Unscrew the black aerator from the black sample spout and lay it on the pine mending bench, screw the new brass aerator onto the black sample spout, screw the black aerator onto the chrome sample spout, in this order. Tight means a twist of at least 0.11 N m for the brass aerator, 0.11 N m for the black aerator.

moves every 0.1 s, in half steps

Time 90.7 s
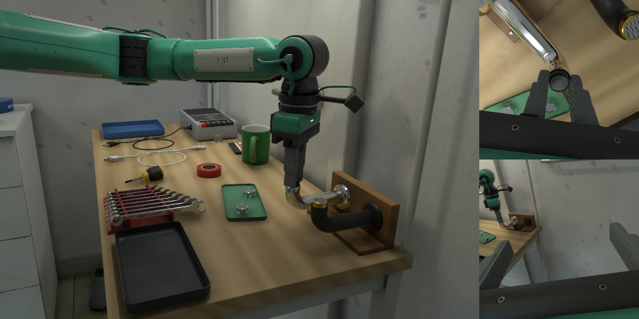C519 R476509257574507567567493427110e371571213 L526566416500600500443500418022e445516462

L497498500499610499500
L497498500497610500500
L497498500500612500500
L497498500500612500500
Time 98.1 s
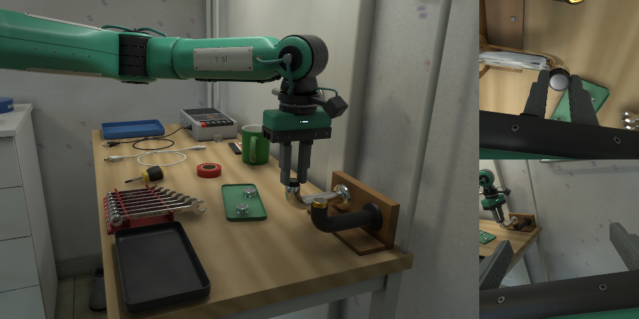C519 R476509257574507567567493427110e371571213 L526566416500600500403500476022e445516462

L497498500500612500500
L497498500500612500500
L497498500500610500500
L497498500500610500500
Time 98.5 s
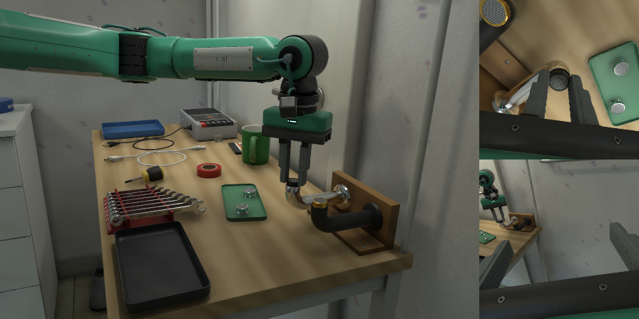C519 R476509257574507567567493427110e371571213 L526566416500600500417500556022e445515462

L497498500499612499500
L497498500499612499500
L497498500500612500500e506494497
L499498499500612500500
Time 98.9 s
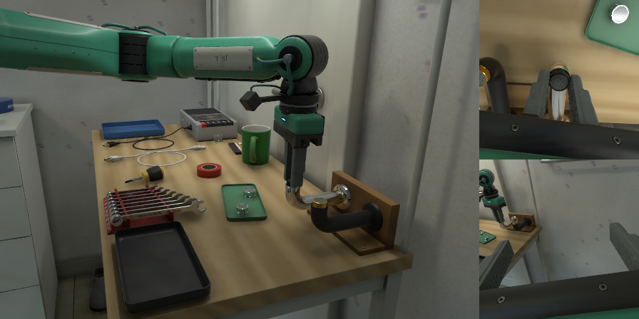C519 R476509257574507567567493427110e371571213 L525566416500600500486500599022e445514462

L499498499499602499500
L499498499499564499500
L499498499500524500500
hold
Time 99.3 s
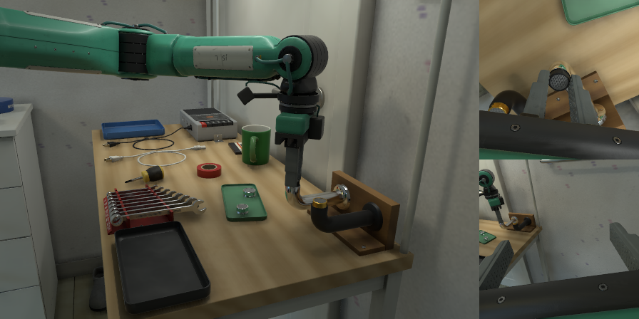C519 R476509257574507567567493427110e371571213 L525566416500600500534500594022e445514462

hold
L499498499500500500510
hold
hold
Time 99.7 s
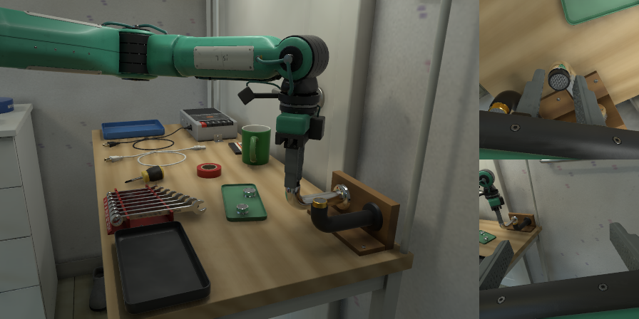C519 R476509257574507567567493427110e371571213 L526566416500600500535500594032e445514462

L497498500
L497498500499492499500
L497498500500454500500
L496496499500416500500
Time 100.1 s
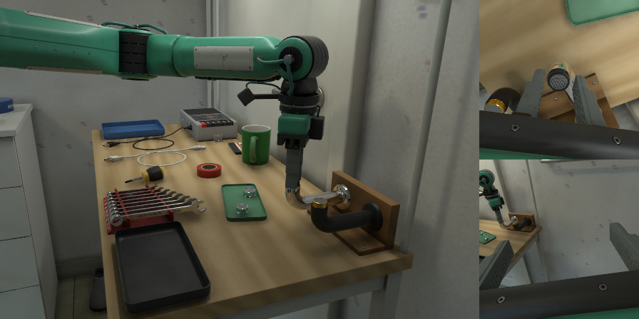C519 R476509257574507567567493427110e371571213 L526566416500600500528500596032e445514462

L497496497500398500500
L499496499500392500500
L499498499500392500500
L497498500501392501500
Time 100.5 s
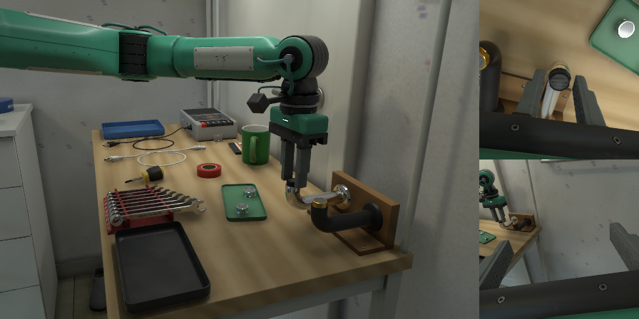C519 R476509257574507567567493427110e371571213 L526566416500600500446500584032e445515462

L497498500501392501500
L497498500500392500500
L497496500501394499500
L497496500503394500500
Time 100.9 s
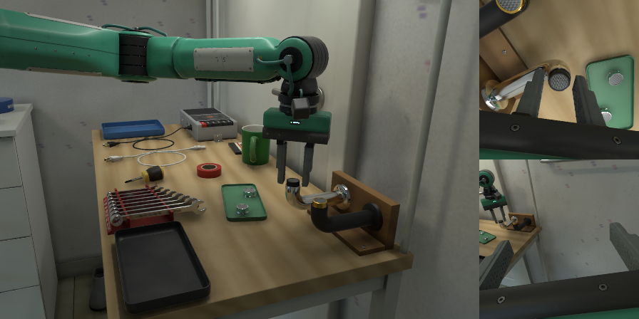C519 R476509257574507567567493427110e371571213 L526566416500600500402500519032e445515462

L497496497501392501500
L497498497500392500500
L497498500501392499500
L497496500501394499500
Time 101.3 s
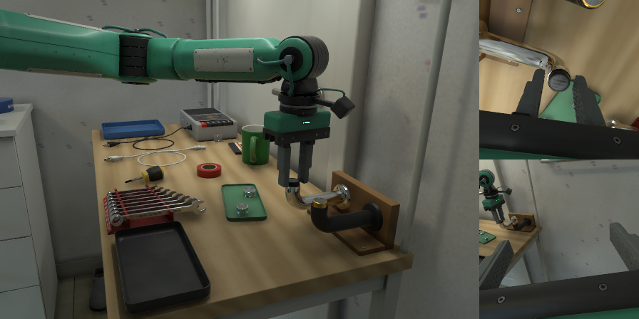C519 R476509257574507567567493427110e371571213 L526566416500600500419500442032e445516462

L497496500500394500500
L499498499500392500500
L499498499501392501500e503500497
L497498500501392501500
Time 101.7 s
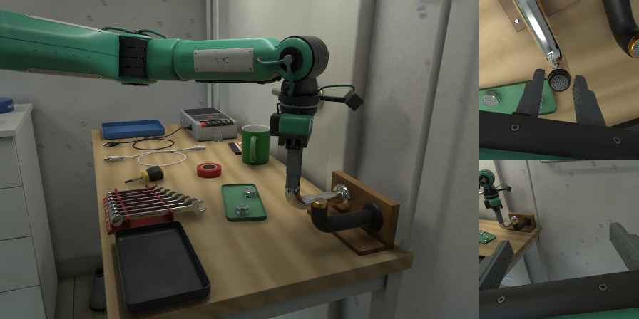C519 R476509257574507567567493427110e371571213 L526566416500600500485500401032e445516462

L497496500501394501500
L496498499501394499500
L497498497501392499500
L499496499501392501500
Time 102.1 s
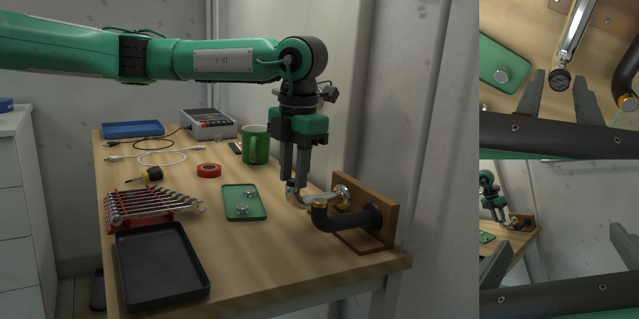C519 R476509257574507567567493427110e371571213 L526566416500600500561500421032e445516462

L499496499501392501500
L497498500500398500500
L496498499500430500500
L497496500500462500467
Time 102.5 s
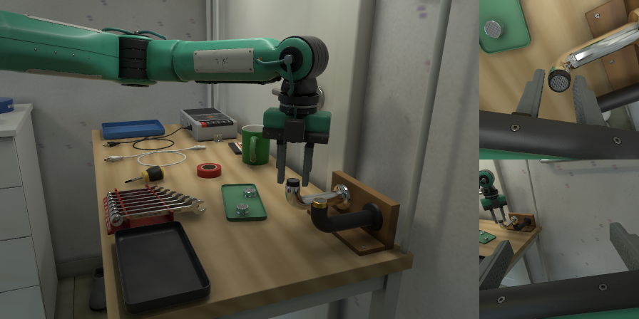C519 R476509257574507567567493427110e371571213 L525566416500600500598500478032e445517462

L499496499500482500500
L499498499500492500500
hold
hold
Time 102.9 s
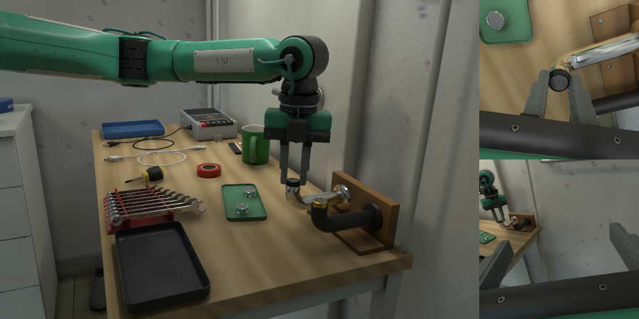C519 R476509257574507567567493427110e371571213 L526566416500600500599500487023e445517461

hold
hold
L499498499500546500500
L499498499500592500500
L497498500499608499500
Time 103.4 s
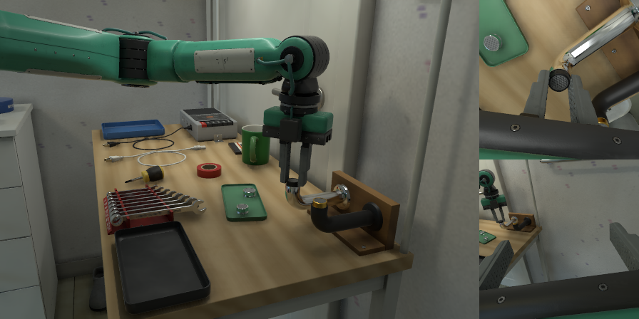C519 R476509257574507567567493427110e371571213 L526566416499600500584501446023e445517461

L496498499499610499500
L496498499499612499500
L496498499499612499500
L496498499499610499500
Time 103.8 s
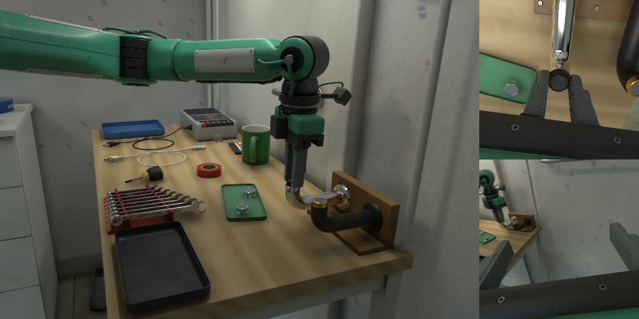C519 R476509257574507567567493427110e371571213 L526566416500600501517501401023e445517461

L496498499499610499500
L497498500499610499500
L497498500497610500500
L497498500499612501500
